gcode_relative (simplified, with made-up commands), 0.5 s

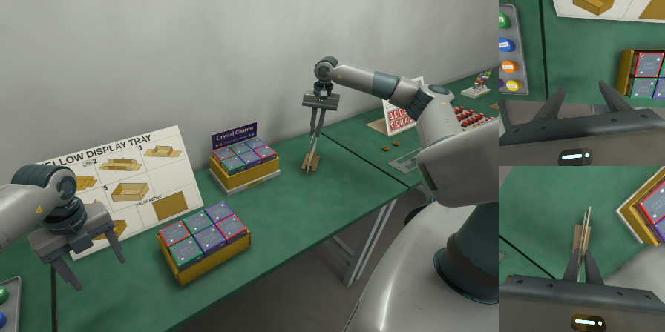R 591 -557 954, 0 0 -100, 91 41 0, 14. L 590 302 947, 0 0 -100, -2 -100 0, 84. Base. Camera 114 292 1503, 56 -56 -61, -70 -71 0

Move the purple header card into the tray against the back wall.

T1 G91 G1 X0.2 Y0.7 Z-0.6 A0.0 B0.0 C0.0 S0.5
